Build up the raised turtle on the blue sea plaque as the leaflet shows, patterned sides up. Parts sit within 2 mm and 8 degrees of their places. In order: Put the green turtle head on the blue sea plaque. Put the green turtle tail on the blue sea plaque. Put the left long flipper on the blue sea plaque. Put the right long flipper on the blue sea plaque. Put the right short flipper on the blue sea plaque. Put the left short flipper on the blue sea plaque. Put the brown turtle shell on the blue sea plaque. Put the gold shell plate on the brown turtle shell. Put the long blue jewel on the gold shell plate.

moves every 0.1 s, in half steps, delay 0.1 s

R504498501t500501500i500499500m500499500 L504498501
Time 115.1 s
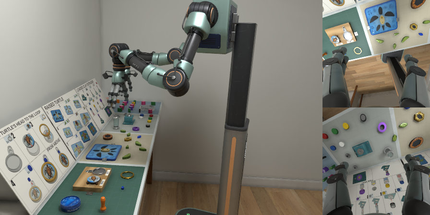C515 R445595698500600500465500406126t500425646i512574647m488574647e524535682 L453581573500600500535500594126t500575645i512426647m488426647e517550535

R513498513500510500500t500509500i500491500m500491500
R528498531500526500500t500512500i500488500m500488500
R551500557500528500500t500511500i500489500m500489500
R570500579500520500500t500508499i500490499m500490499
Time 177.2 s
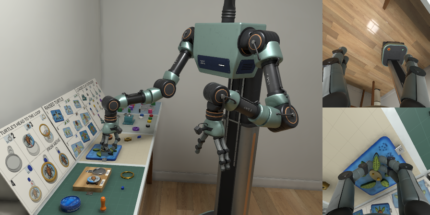C515 R441645580500600501434500425013t500484645i512513647m488514646e507573623 L547608483500600500448500585126t500575645i512426647m488426647e617576510

hold
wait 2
R502502502
R502504502
R502506502
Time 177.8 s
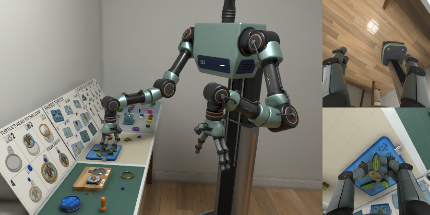C515 R441645580500600500434500425013t500484645i512513647m488514646e506573624 L547608483500600500448500585126t500575645i512426647m488426647e617576510

R502506502
R502506502
R502506502
R502504502
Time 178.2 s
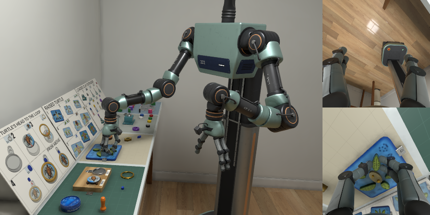C515 R441647580500600500434500425013t500484645i512513647m488514646e506573623 L547608483500600500448500585126t500575645i512426647m488426647e617576510

R502502502
hold
R502500502
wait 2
Rt500505498i500497499m500497499
Rt500499500i500499500m500499500
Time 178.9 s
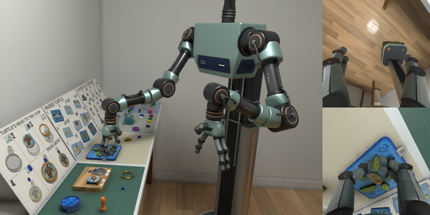C515 R441648580500600500434500425013t500484645i512513647m488514646e506573623 L547608483500600500448500585126t500575645i512426647m488426647e617576510

Rt500498500i500502500m500501500
Rt500497500i500503500m500503500
Rt500497500i500505500m500504500
Rt500496500i500505500m500504500
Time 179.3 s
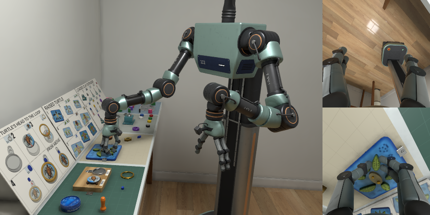C515 R441648580500600500434500425017t500482645i512514646m488516647e506573623 L547608483500600500448500585126t500575645i512426647m488426647e617576510

Rt500496500m500504500
Ri500504500m500504500
R502496500t500498500
R502490500i500503501
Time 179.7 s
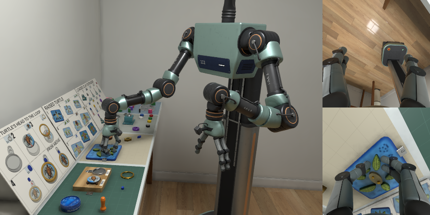C515 R441648580500600500434500425024t500478645i512519646m488520646e506573623 L547608483500600500448500585126t500575645i512426647m488426647e617576510

R500478502t500501500m500499500
R502464502
R502456502i500499500
R502460502
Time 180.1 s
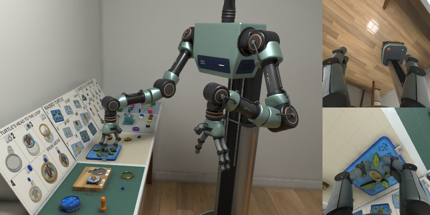C515 R441644580500600500434500425026t500478645i512521647m488521646e507573624 L547608483500600500448500585126t500575645i512426647m488426647e617576510

R502474502
hold
hold
R500498500
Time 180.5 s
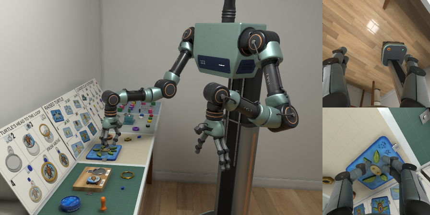C515 R441638581500600500434500425024t500479645i512520647m488520646e507574624 L547608483500600500448500585126t500575645i512426647m488426647e617576510

hold
R502498502
R500490510500510500500t500491500i500509499m500509500
R497478524500532500500t500483500i500517499m500517500
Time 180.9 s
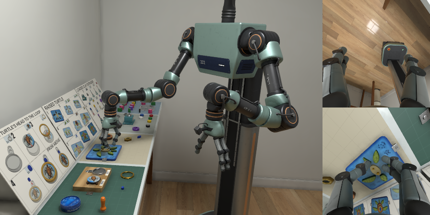C515 R441638580500600500434500425025t500479645i512520647m488520646e507574624 L547608483500600500448500585126t500575645i512426647m488426647e617576510

R489476551498540500500t500482500i500519500m500519500
R479484583498532500500i500513500m500513500
R474494605500524500500
R471498612500522500500
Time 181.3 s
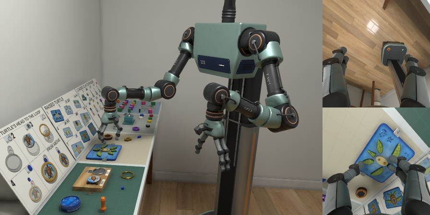C515 R438635590500600500419500442059t500461645i512538647m488538647e507576632 L547608483500600500448500585126t500575645i512426647m488426647e617576510

R472498613500520500500
R473498609500520500500
R474500607500522500500
R473502609500522500500
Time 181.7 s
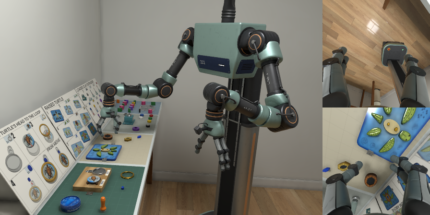C515 R432634617500600500410500457063t500459645i512540647m488540647e503577655 L547608483500600500448500585126t500575645i512426647m488426647e617576510

R472506604500520500500
R478514589500516500500
R485522566500518500500
R491526539500522500500
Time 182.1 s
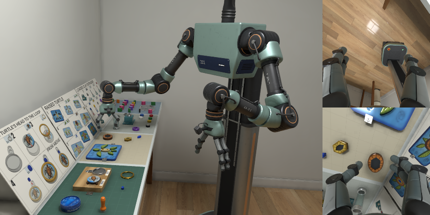C515 R427637638500600500404500471063t500459645i512540647m488540647e500573668 L547608483500600500448500585126t500575645i512426647m488426647e617576510

R496522516500518500500
R502512502
R502506500
hold
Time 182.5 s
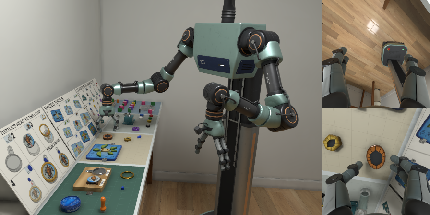C515 R426641641500600500402500480063t500459645i512540647m488540647e500573668 L547608483500600500448500585126t500575645i512426647m488426647e617576510

R502498500
hold
hold
hold
R504512501500502500500
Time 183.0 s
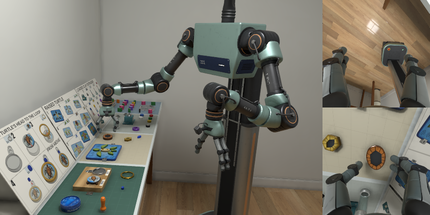C515 R426642641500600500402500480063t500459645i512540647m488540647e500573668 L547608483500600500448500585126t500575645i512426647m488426647e617576510

R504526499
R504532499
R502532500
R502524502
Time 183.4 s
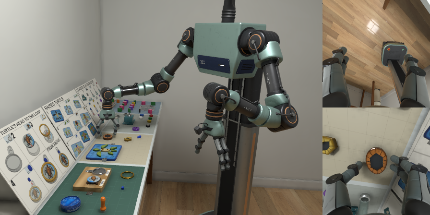C515 R426648641500600500402500481063t500459645i512540647m488540647e500574665 L547608483500600500448500585126t500575645i512426647m488426647e617576510

R502512500
hold
hold
hold
Rt500505500i500495500m500495500
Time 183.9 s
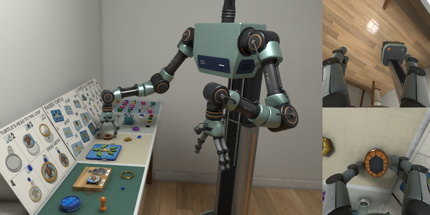C515 R426650641500600500402500481063t500459645i512540647m488540647e500574664 L547608483500600500448500585126t500575645i512426647m488426647e617576510

hold
Rt500505500i500495500m500495500
Rt500505500i500495500m500495500
Rt500505500i500495500m500495500
Rt500499500i500499500m500499500
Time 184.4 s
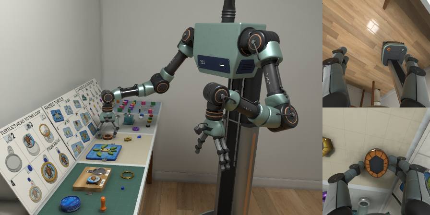C515 R426650641500600500402500481053t500465645i512534647m488535647e500574664 L547608483500600500448500585126t500575645i512426647m488426647e617576510

Rt500503500i500498500m500498500
Rt500507499i500495499m500495499
Rt500511498i500493499m500493499
hold
R502492500502500502500t500510498i500492499m500492499
R502482500
R503462497500508500500
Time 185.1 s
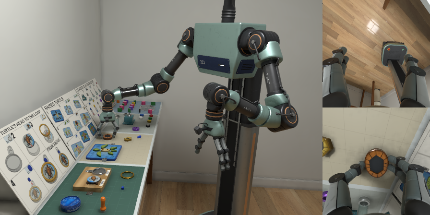C515 R426649641499600501402500481051t500466645i512533647m488534647e501574665 L547608483500600500448500585126t500575645i512426647m488426647e617576510

R505440489500524500500
R506436466500548500500
R508446436500570500500
R511466414500582500500
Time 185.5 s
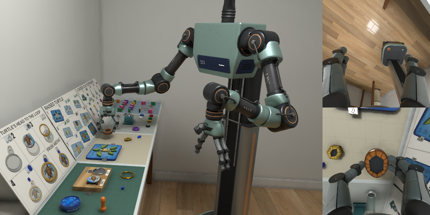C515 R426639638499600501400499501051t500466645i512533647m488534647e501574666 L547608483500600500448500585126t500575645i512426647m488426647e617576510

R513482405500588500500
R512492402500590502500
R511496404500590502500
R513500405500588500500
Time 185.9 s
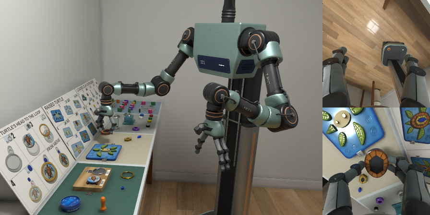C515 R428635615499600501425499567051t500466645i512533647m488534647e501575647 L547608483500600500448500585126t500575645i512426647m488426647e617576510

R513504407498588500500
R512508412500582502500
R511516425500574502500
R508524444500560502500
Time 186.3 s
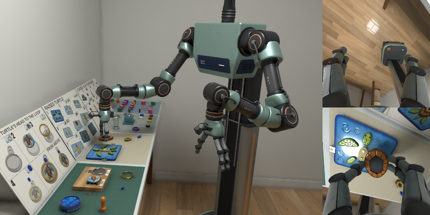C515 R430636597500600501472499596051t500466645i512533647m488534647e500573635 L547608483500600500448500585126t500575645i512426647m488426647e617576510

R505530470500542502500
R502524490498524502500
R502516500
hold
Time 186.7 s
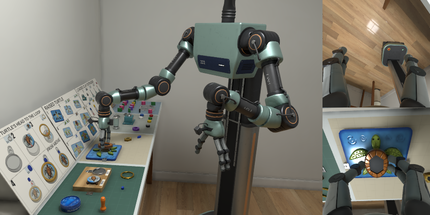C515 R431642589499600501506499600051t500466645i512533647m488534647e500571628 L547608483500600500448500585126t500575645i512426647m488426647e617576510

R502500502500500500500
hold
hold
R502500502
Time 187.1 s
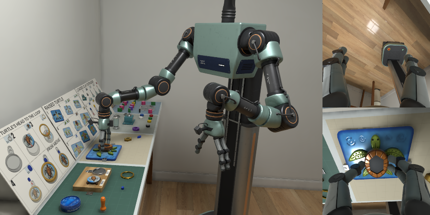C515 R431643589499600501507499600051t500466645i512533647m488534647e500570628 L547608483500600500448500585126t500575645i512426647m488426647e617576510

R500502502498498498500
R500506502
R500506502
R502506502
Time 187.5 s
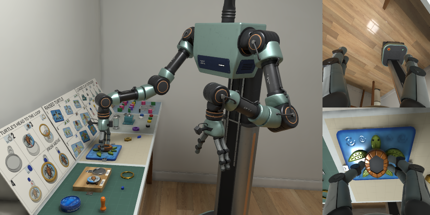C515 R431644589500600500506500600051t500466645i512533647m488534647e499570628 L547608483500600500448500585126t500575645i512426647m488426647e617576510

R502504502
R502506502
R502504502
hold
